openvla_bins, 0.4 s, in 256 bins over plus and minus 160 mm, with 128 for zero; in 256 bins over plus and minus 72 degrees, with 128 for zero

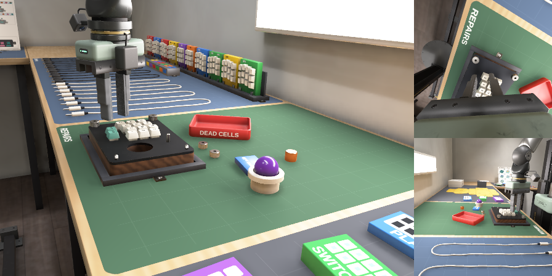R -161 -48 633, -3 94 34, 55 -27 79, 27. Base. Camera 235, 3 -94 -34

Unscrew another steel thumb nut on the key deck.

98 132 138 126 191 150 63 128 128 128
